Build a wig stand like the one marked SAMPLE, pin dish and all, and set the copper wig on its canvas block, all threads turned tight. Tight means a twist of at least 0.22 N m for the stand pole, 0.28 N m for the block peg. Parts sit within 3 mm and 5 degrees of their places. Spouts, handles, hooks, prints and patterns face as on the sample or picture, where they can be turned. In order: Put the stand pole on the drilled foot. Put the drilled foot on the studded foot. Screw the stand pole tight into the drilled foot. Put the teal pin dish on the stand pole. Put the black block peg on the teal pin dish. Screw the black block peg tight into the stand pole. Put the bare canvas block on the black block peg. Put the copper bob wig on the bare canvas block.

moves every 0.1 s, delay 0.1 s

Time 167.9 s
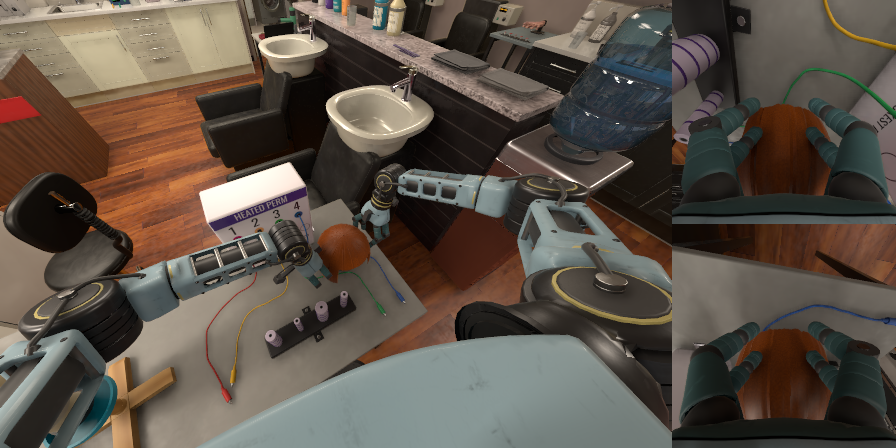C553 R528652356481597485563500422050t518467631i519533631m481534631r481466631e593574315 L487652325519597515437500578050t519533631i519467631m481467631r481534631e416582271

R486443487m500495500 L493443490
R482445485r500501500 L488445488r500496500
R478446483m500495499 L484446486r500495500
R474448481m500495499 L480448483
R472449479r500502501 L478450482
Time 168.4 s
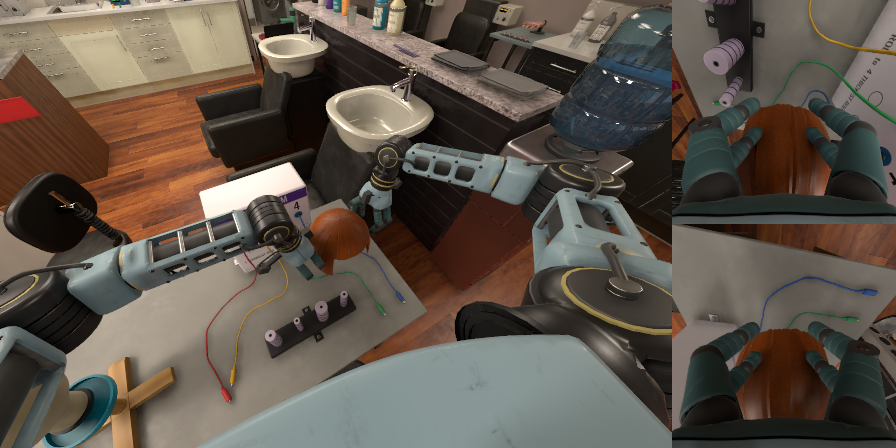C553 R523630352482597486563500422050t518467631i519533631m481534631r481466631e595568316 L482630320519597515437500578050t519533631i519467631m481467631r481534631e407573269

R470451478m500495499e488487511 L476451481
R470452477m500494500 L475452481e477476486
R469452477 L475452481
R469452477r500502500 L475452480
R469451478 L475452480
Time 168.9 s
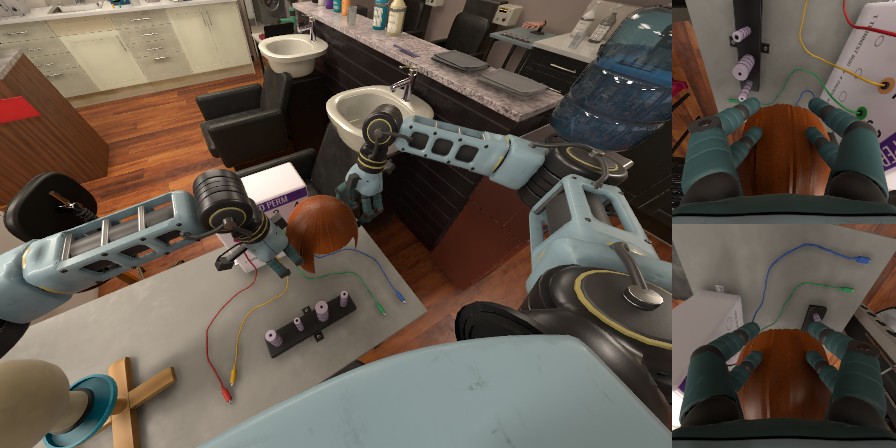C553 R512610344481597485563500422050t518467631i519533631m481534631r481466632e591562320 L472610313519597515437500578050t519533631i519467631m481466631r481534631e396563262

R469451478 L475452480m500501501r500494500
R469451478m500493499 L475452481r500494499
R469452477r500503499 L475452481
R470453477 L476453481
R472456479 L477456482m500501500
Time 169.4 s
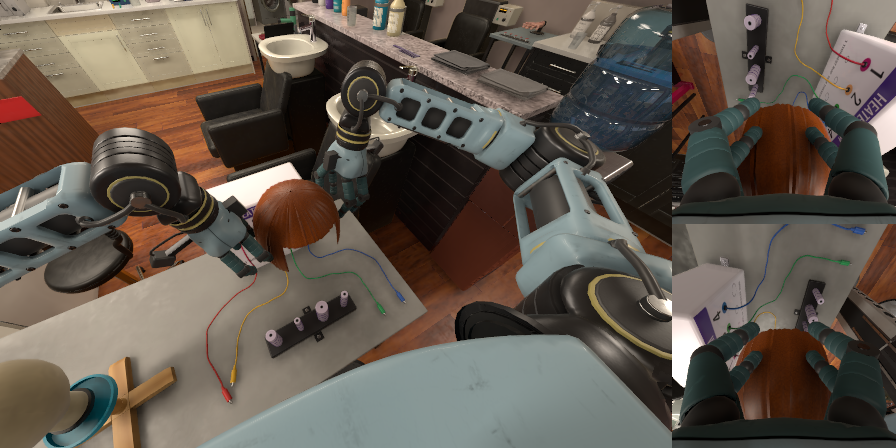C553 R501591336482597485563500422050t518467631i519533631m481534631r481466631e581557325 L460591305519597515437500578050t519533631i519467631m481466632r481533631e389555253

R477464482m500493499 L482465485
R483474486 L488475490
R489485491 L495485494
Rm500492499 Lm500502499
R497497497r500504500
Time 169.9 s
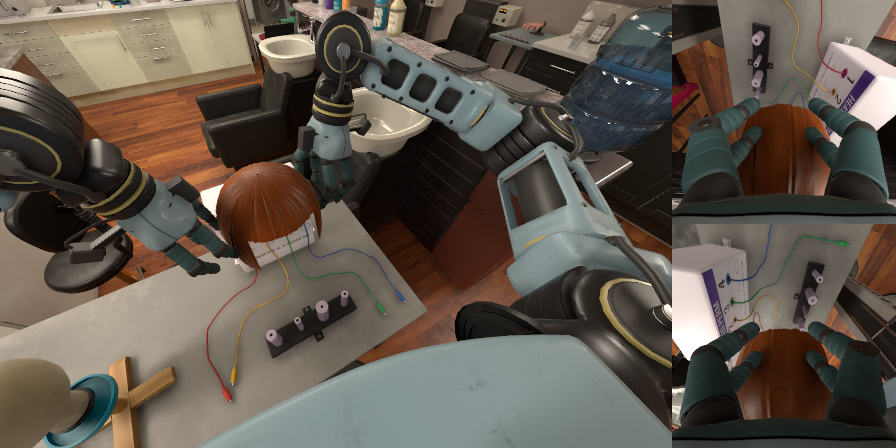C553 R494579332482597485563500422050t518467631i519533631m481534631r481466631e575553328 L454579300519597515437500578050t519533631i519467631m481466632r481533631e386552249

hold
hold
Lr500493499
Lm500502500
B500502500
B499503501
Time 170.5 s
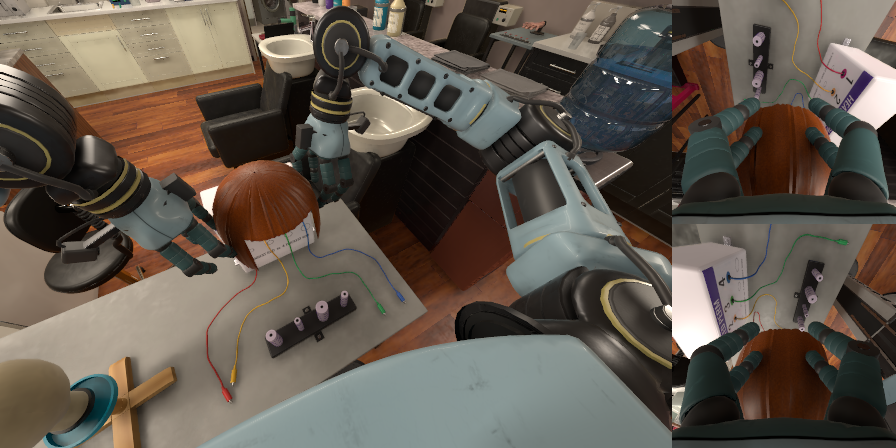C553 R494579331481597485563500422050t518467631i519533631m481534631r481466631e574553328 L453579300519597515437501578050t519533631i519467631m481467631r481534631e386552248

Rr500505500 B498505501
B498506501
Rm500491499 B498508501
B498509502
Rr500505499 B497509503
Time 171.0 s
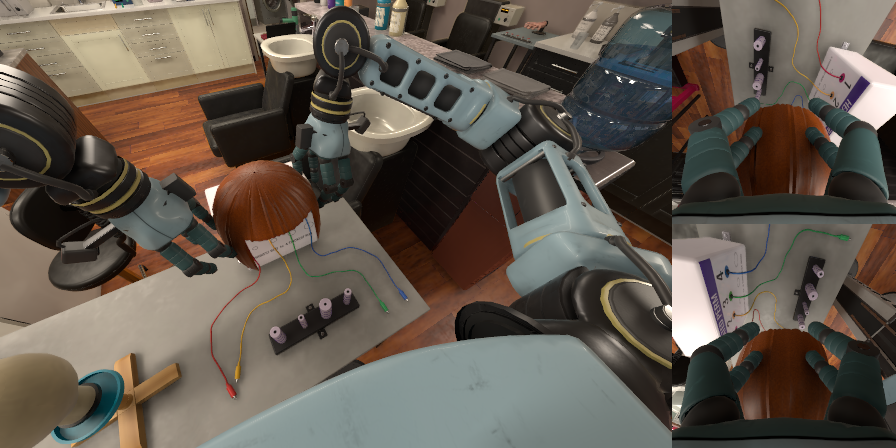C553 R494579331481597485563500422050t518467631i519533631m481534631r481466631e574553328 L453579300519597515437501578050t519533631i519467631m481467631r481534631e386552248

Lm500503501 B497510503
B497510502
Lr500492500 B498510502
Lm500503500 B498510502
B497510502
